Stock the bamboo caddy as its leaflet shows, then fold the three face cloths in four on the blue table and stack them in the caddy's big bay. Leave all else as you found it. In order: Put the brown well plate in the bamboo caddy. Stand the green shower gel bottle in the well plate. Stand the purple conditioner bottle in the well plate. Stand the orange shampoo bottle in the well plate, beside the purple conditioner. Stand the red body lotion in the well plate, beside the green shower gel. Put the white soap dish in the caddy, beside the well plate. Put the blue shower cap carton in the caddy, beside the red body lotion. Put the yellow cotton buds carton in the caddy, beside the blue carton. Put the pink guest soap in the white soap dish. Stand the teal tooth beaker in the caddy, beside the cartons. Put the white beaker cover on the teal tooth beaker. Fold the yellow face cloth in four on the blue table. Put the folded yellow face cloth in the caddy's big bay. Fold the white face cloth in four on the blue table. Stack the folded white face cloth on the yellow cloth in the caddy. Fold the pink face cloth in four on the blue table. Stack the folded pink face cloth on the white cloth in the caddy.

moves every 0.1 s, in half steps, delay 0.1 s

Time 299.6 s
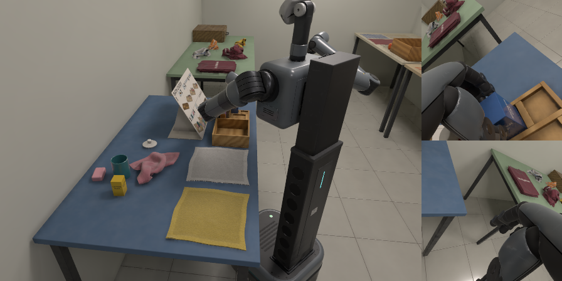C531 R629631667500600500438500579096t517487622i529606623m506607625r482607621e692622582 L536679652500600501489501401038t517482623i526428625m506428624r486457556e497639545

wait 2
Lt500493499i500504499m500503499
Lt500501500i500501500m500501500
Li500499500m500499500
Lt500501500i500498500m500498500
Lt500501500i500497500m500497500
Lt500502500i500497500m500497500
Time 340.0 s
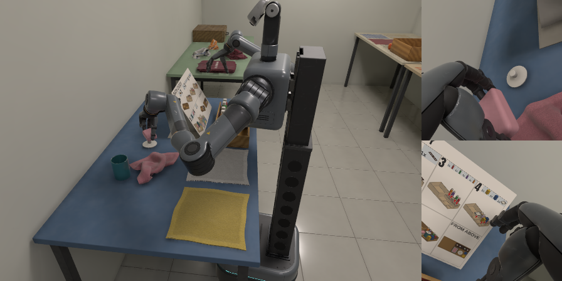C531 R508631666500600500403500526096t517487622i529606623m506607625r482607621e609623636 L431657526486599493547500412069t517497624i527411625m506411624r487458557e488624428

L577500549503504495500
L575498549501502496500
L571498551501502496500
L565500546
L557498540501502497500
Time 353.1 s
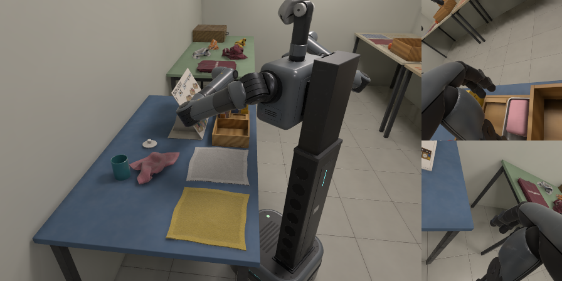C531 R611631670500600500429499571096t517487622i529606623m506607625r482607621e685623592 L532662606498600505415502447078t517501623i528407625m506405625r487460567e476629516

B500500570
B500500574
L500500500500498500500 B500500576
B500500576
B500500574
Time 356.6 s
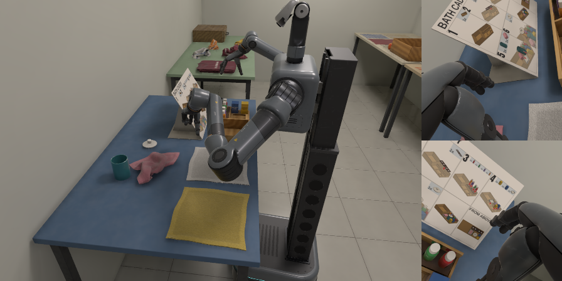C531 R529631658500600500403500523096t517487622i529606623m506607625r482607621e630623631 L476658536498600501549502413095t516509623i529398625m506397625r487460567e510632430

L463500467498466499500
L461500466498466501500
L459498466500468500500
L459500466499468498500
L457500467499468498500
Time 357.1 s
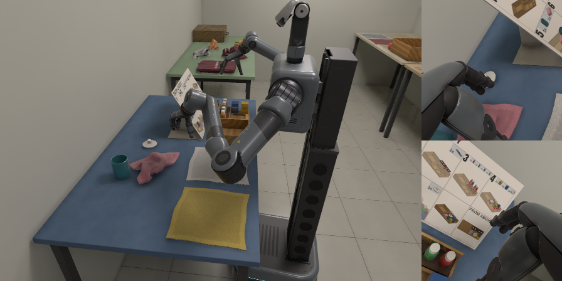C531 R529631658500600500403500523096t517487622i529606623m506607625r482607621e631623631 L466658527499600500573501432095t516509623i529398625m506397625r487460567e512632428

L448500463500472500500
L440500459500474500500
L431500456500478500500
L425500457498482501500
L422500462498482501500
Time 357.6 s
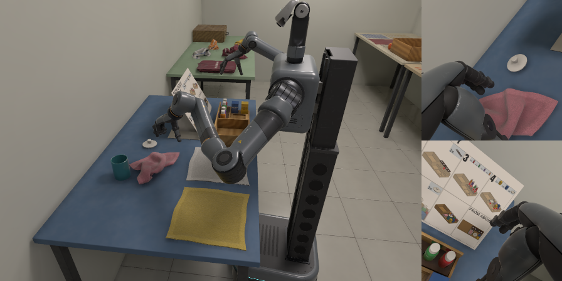C531 R529631658500600500403499523096t517487622i529606623m506607625r482607621e631623631 L449658516500600500588500452095t516509623i529398625m506397625r487460567e513631427

L423502464500484500500
L421500467501486502500
L420500467501486502500
L420502467500486500500
L420502467500486500500
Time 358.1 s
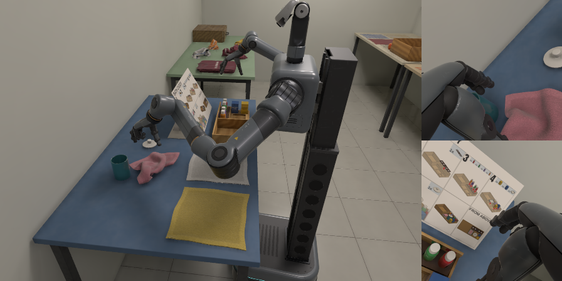C531 R529631658500600500403499523096t517487622i529606623m506607625r482607621e631623631 L428658507501600500594500465095t516509623i529398625m506397625r487460567e508629430

L420502469501486502500
L423502471499486502500
L430502475499488502500
L439502478501490502500
L451502483501492502500
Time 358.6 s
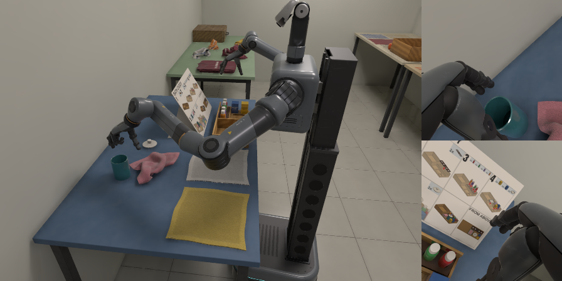C531 R529631658500600500403499523096t517487622i529606623m506607625r482607621e631623631 L407659499501600500597499477095t516509623i529398625m506397625r487460567e501626437

L463502486
L481500493501498502500
L495500497
hold
hold
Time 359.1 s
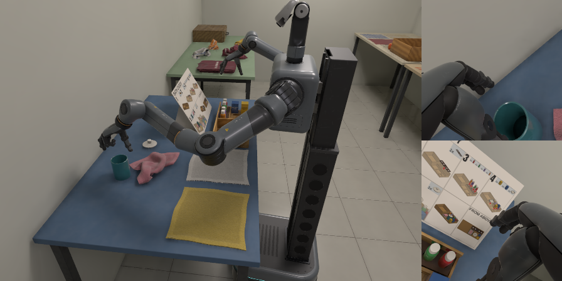C531 R529631658500600500403500523096t517487622i529606623m506607625r482607621e631623631 L400659497500600501598500480095t516509623i529398625m506397625r487460567e499625441

hold
L498512501e498496499
L494526500
L494534500
L496538501
L498540501
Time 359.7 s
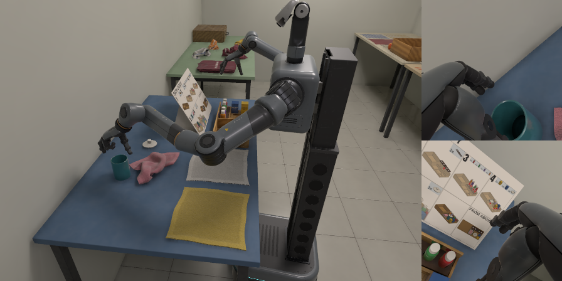C531 R529631658500600500403500523096t517487622i529606623m506607625r482607621e630623631 L400663497500600500598500480095t516509623i529398625m506397625r487460567e499625442

L500538500
L500534500
L500530500
L500524500
L500518500
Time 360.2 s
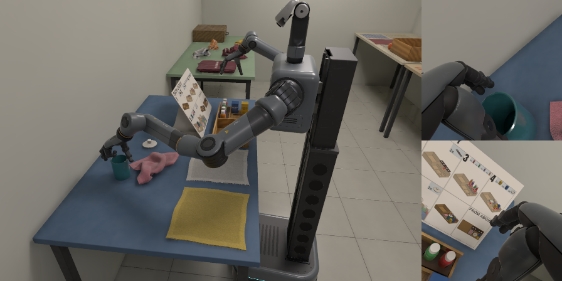C531 R529631658500600500403500523096t517487622i529606623m506607625r482607621e630623631 L399674497500600500598500480095t516509623i529398625m506397625r487460567e500629444

L500510500
hold
hold
Lt500497501i500502500m500502500
Lt500495501i500504500m500504500
Li500503500m500505500
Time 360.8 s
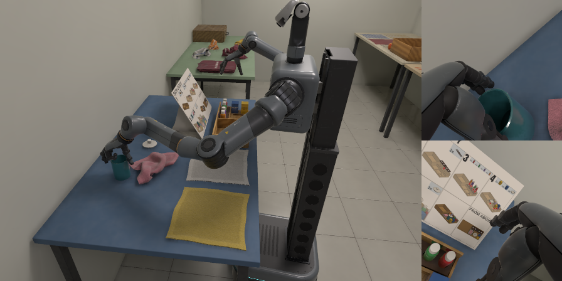C531 R529631658500600500403500523096t517487622i529606623m506607625r482607621e630623631 L399676497500600500598500480094t516509623i529399625m506398625r487460567e500630444

Lt500497500i500499499m500505500
Lt500497500i500497498m500505500
Lt500497500i500496498m500505500
Lt500497500i501492498m500505500
Lt500497500m500505500
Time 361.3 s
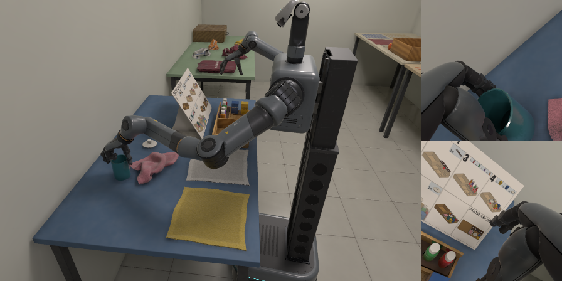C531 R529631658500600500403500523096t517487622i529606623m506607625r482607621e630623631 L399676497500600500598500480079t517502624i528406627m506406625r487460567e500630444

Lt500497500m500505500
Lt500497500m500505500
Lm500505500
Lt500498500m500505500
Lt500498500m500501500
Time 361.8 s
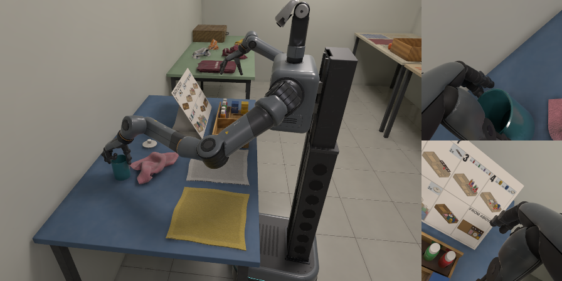C531 R529631658500600500403500523096t517487622i529606623m506607625r482607621e630623631 L399676497500600500598500480075t517497624i529398625m506413625r487460567e500630444

Lt500502500
Lt500494500i500504501m500504499r500500499
Lt500485500i500508502m500508499r500500497
Lt501479499i499510502m500511498
Lr500500497
Lt500482499i500506500m500514498r500500497
Lt500482499i500504500m500516498r500500497
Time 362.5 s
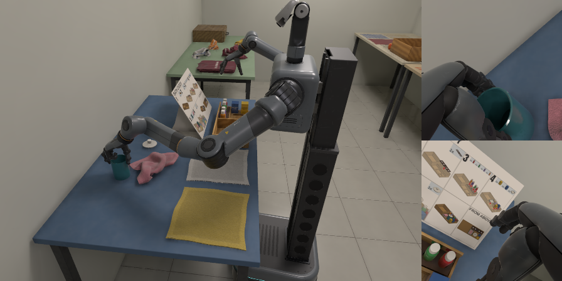C531 R529631658500600500403500523096t517487622i529606623m506607625r482607621e630623631 L399676497500600500598500480066t517493624i528408627m506413624r487460563e500630444

Lr500500497
Lt500481499m500517498r500500497
hold
Lr500499498
hold
hold
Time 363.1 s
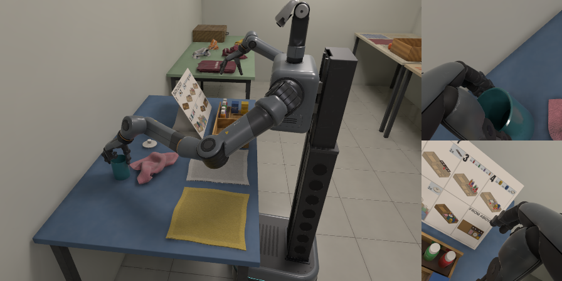C531 R529631658500600500403500523096t517487622i529606623m506607625r482607621e630623631 L399676497500600500598500480065t517493624i527410627m506414625r487459558e500630444

L502482499m500516497r500499499
L502460499
L504440499
L510430499
L526428503500504500500
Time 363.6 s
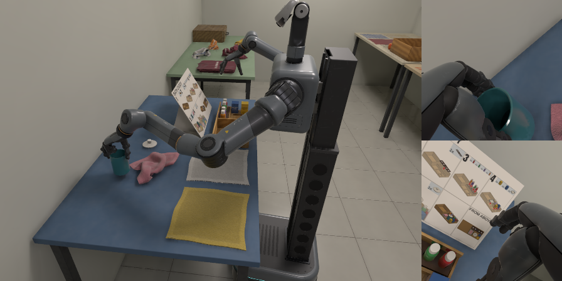C531 R529631658500600500403500523096t517487622i529606623m506607625r482607621e630623631 L400667497500600500598500480065t517493624i527410627m506413625r487458557e500628442

L542430507499510498500
L556440513498512499500
L566450518500510500500e515488464
L574464524500512500500
L579472527499514498500
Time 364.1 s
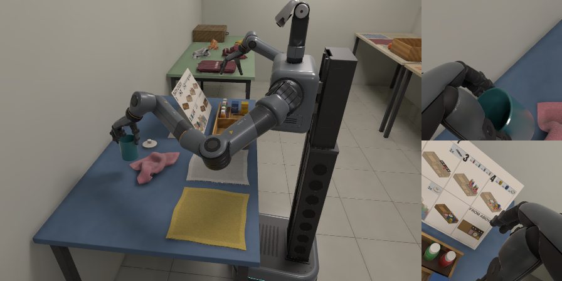C531 R529631658500600500403500523096t517487622i529606623m506607625r482607621e630623631 L413651500499600500596501472065t517493624i527410627m506413625r487458557e502624434

L580482531499514498500
L579486533499516498500
L578490538499518498500
L576492540501518498500
L577494542501516498500
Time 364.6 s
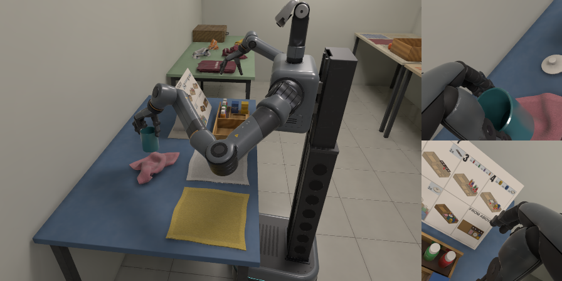C531 R529631658500600500403500523096t517487622i529606623m506607625r482607621e630623631 L435647509499600500591500458065t517493624i527410627m506413625r487458557e507625428

L575492543500516500500
L574494545500516500500
L572494548499516498500
L571496550499518498500
L568494553500520500500
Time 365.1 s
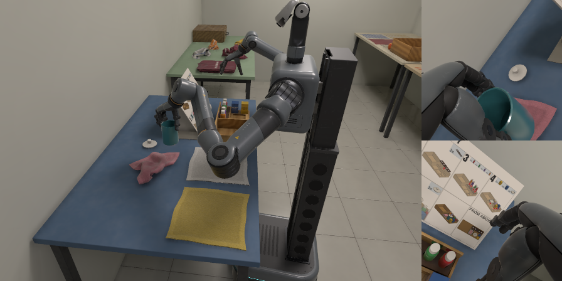C531 R529631658500600500403500523096t517487622i529606623m506607625r482607621e630623631 L455645521500600500583500445065t517493624i527410627m506413625r487458557e508627428

L568496553500522500500
L566496556502522499500e486502523
L565496558501524498500
L561494559499524498500
L562496561500524500500
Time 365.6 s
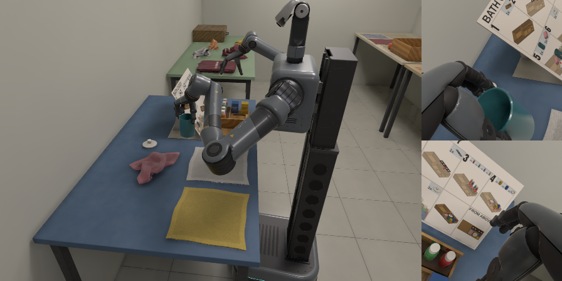C531 R529631657500600500403500523096t517487622i529606623m506607625r482607621e631623631 L473644537500600500570500429065t517493624i527410627m506413625r487458557e505629434

L560496562500522500500
L556496563500522500500
L554498563502522499500
L546498557502520499500
L540498551500518500500
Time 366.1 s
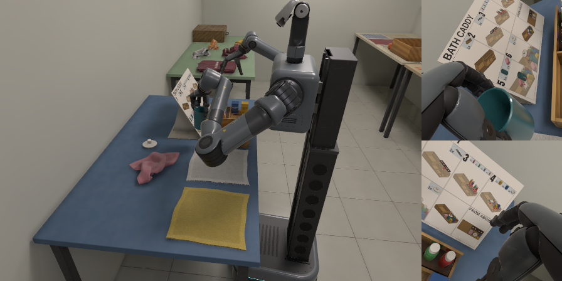C531 R529631658500600500403500523096t517487622i529606623m506607625r482607621e631623631 L488644554500600500554500416065t517493624i527410627m506413625r487458557e499630448

L533498540500514500500t499481499i501501500r500499499
L524498531502510499500
L513498517502506499500
hold
L500498500
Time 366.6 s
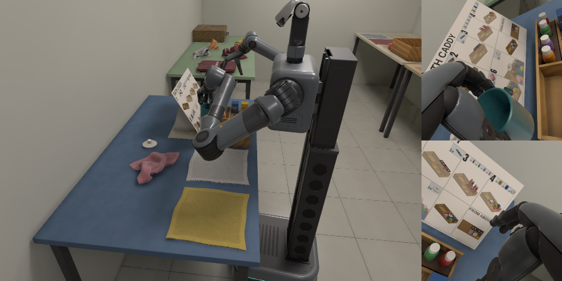C531 R529631658500600500403500523096t517487622i529606623m506607625r482607621e631623631 L495644562500600500545500411065t516493624i527410627m506413625r486457556e496631457

hold
hold
B500500494
B500500482
B500500467
R505500503 L503498501 B500500455
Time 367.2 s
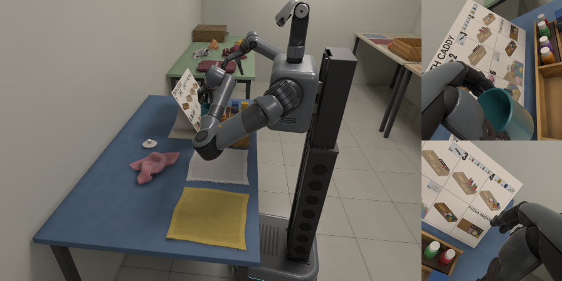C531 R531631659500600500403500525096t517487622i529606623m506607625r482607621e633623630 L495644564500600500543500410065t516493624i527410627m506413625r486457556e495631459

L503498503 B500500445
B500500437
B500500430
Lt501481499i501501500 B500500426
R502500499 B500500423
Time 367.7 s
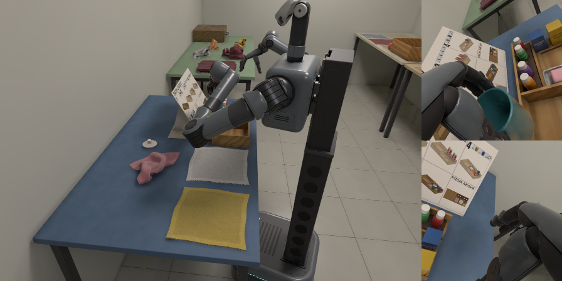C531 R562631669500600500411500545096t517487622i529606623m506607625r482607621e655623619 L507644583500600500524500403065t516493624i527410627m506413625r486457556e485631480

L503498501 B500500423
B500500425
B500500430
B500500437
R499498499 B500500446
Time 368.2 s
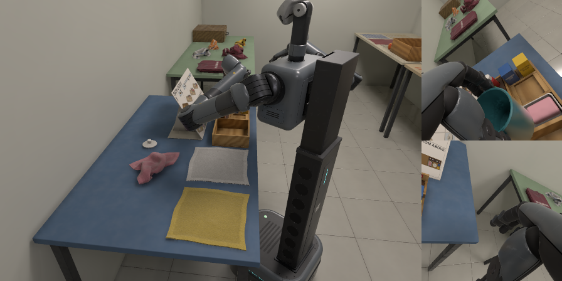C531 R609631670500600500428499570096t517487622i529606623m506607625r482607621e684623593 L531644606500600500493500400064t516493624i527410627m506413625r486457556e478631517

B500500456
B500500467
R497500500 L497500498 B500500480
R496500499
R496498499 L496498499
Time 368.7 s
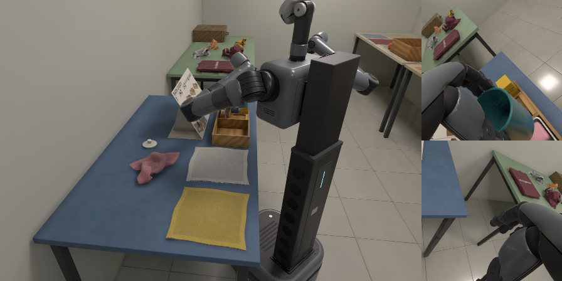C531 R628631667500600500438499578096t517487622i529606623m506607625r482607621e691623583 L542644613500600500480500402064t516493624i527410627m506413625r486457556e479631529

hold
hold
hold
L502498501
L501498508500506500500
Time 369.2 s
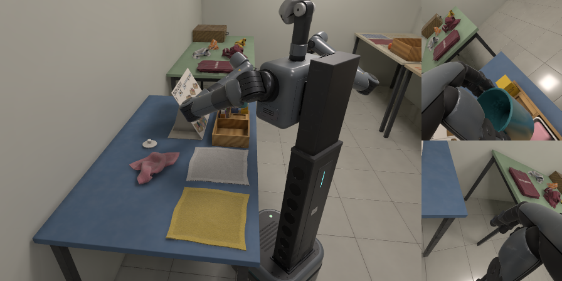C531 R628631667500600500438500578096t517487622i529606623m506607625r482607621e691623583 L542644613500600500480500402064t516493624i527410627m506413625r486457556e478631529

L500500517500514500500
L499502526500520500500
L501502530500524500500t502481499i501501500
L501504533500526500500
L500506534501528498500
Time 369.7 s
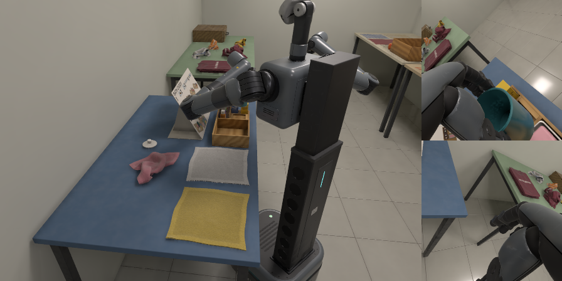C531 R628631667500600500438500578096t517487622i529606623m506607625r482607621e691623583 L542644618500600500467500406065t517493624i527410627m506413625r486457556e479629532

L500508532501530498500
L499510529502530501500
L499512526502530501500
L500514524501530498500
L502512521501532498500
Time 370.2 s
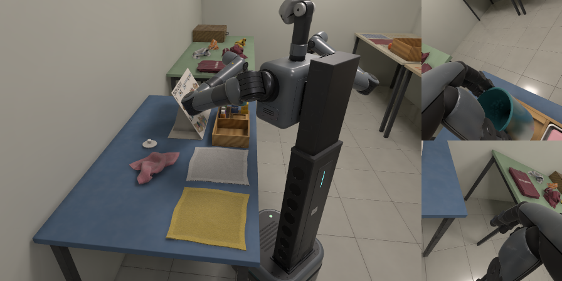C531 R628631667500600500438500578096t517487622i529606623m506607625r482607621e691623583 L542647627499600500442500418064t518493624i527410627m506413625r486457556e480626537

L502516518500532500500
L500520514500530500500t499481498i501502500
L501524513500530500500
L499532512500530500500
L499538509500528500500
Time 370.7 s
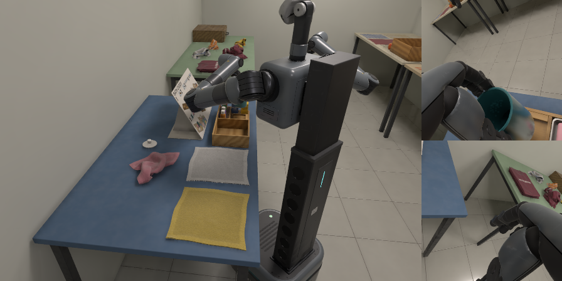C531 R628631667500600500438500578096t517487622i529606623m506607625r482607621e691623583 L542653632500600500421500439064t517493624i527411626m506413625r486457556e483625542

L499544504502518501500
L502548501502508501500
L500546500
L500536500
L498518499500500500500
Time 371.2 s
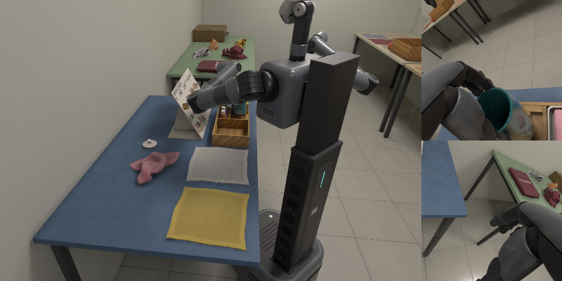C531 R628631667500600500438500578096t517487622i529606623m506607625r482607621e691623583 L542665633500600500413500452064t517493624i527411626m506413625r486457556e486628543

hold
L500498500i501501501
Li501501501
L500500500i501502500
L498504499
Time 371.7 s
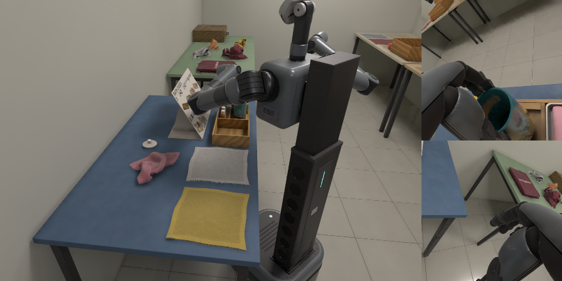C531 R628631667500600500438500578096t517487622i529606623m506607625r482607621e691623583 L542667633500600500413500452065t517493624i527410627m506413625r486457556e486629542

L498508499
L498510499498500499500i501501500
L498512499
L497514500
L499514502i501501501
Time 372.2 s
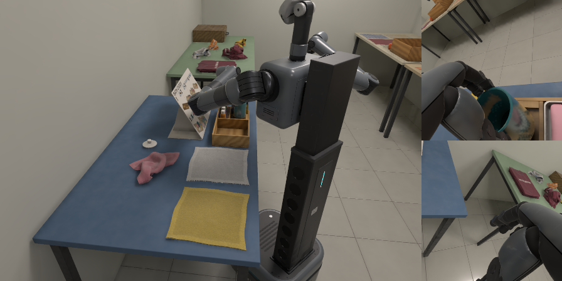C531 R628631667500600500438500578096t517487622i529606623m506607625r482607621e691623583 L541670633500600500412500452064t517493624i527411626m506413625r486457556e486630542

L500512500i501501501
L501512498i501502500
L501510498i501503500
L500508500i501502500
Li501501500
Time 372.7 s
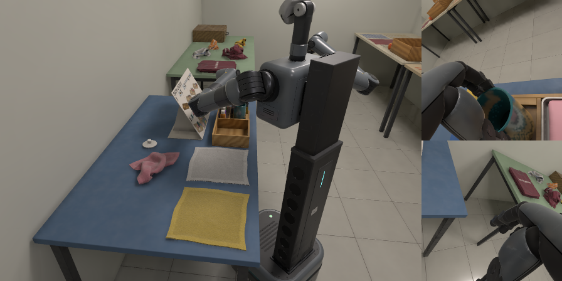C531 R628631667500600500438500578096t517487622i529606623m506607625r482607621e691623583 L541674633500600500413500452064t517493624i527411627m506413625r486457556e487631542

Lt501481499i501501500
Li501501500
Li501502500
L501502498t500486500i501501500m500513498
Lt500495500m500504500
Lt500501500i500499500m500499500
Li500498500m500498500
Lt500501500i500497501m500498500
Lt500502500i500499501m500498500
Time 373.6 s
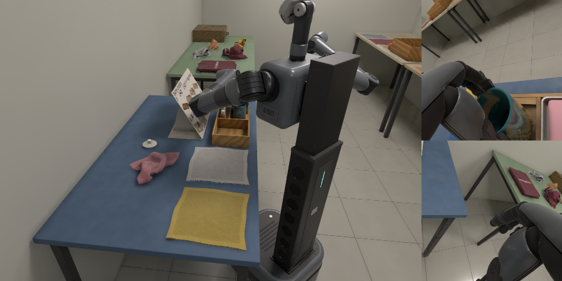C531 R628631667500600500438500578096t517487622i529606623m506607625r482607621e691623583 L541674633500600500413500452068t517495624i528409627m506411625r486457556e487631542

Lt500507500i501494499m500493500r500501502
Lt500510500i501490498m500490500r500501505
Li501487497r500503506
Li501488497r500502506
Li501495498r500501505
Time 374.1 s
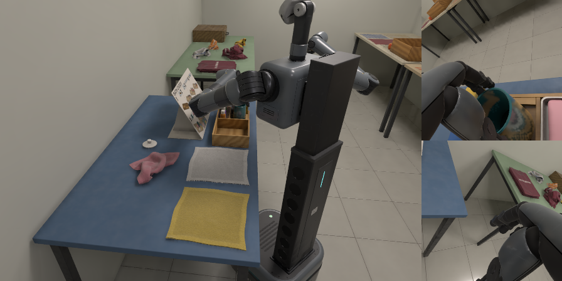C531 R628631667500600500438500578096t517487622i529606623m506607625r482607621e691623583 L541674633500600500412500452090t516505624i529397625m506401625r487460562e487631542

Li500501500r500500504
Li500503501
Li500501500
Li500498499
Li500501500
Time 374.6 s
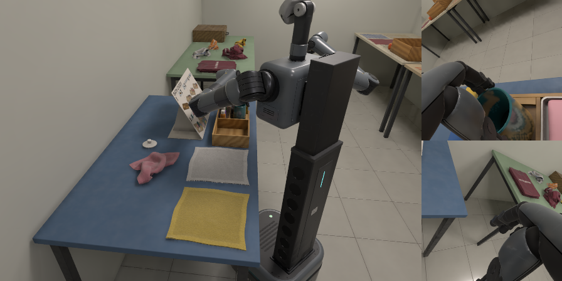C531 R628631667500600500438500578096t517487622i529606623m506607625r482607621e691623583 L541674633500600500413500452089t516506624i528401626m506401625r487460566e487631542

Li500499499
Li500498499
Li500496498
L498498499
L498482499
L500464500i500498499
L500452500500498500500i500496498
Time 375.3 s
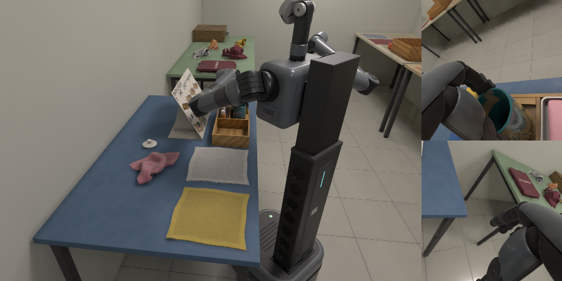C531 R628631667500600500438500578096t517487622i529606623m506607625r482607621e691623583 L541672633500600500413500452087t516506624i528404627m506401625r487460566e486630542

L500450500498494499500
L500462497500484500500
L499476494500474500500
L500484490500468500500
L501486488500468500500
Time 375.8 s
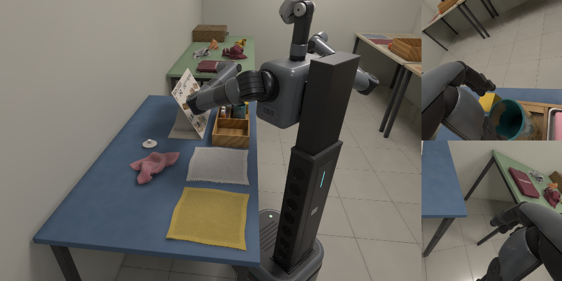C531 R628631667500600500438500578096t517487622i529606623m506607625r482607621e691623583 L541662633500600500419500442087t516506624i528405627m506401625r487460566e484628541

L502488487500468500500
L503490482500468500500
L502490480500470500500
L502492477500470500500
L503494472500468500500
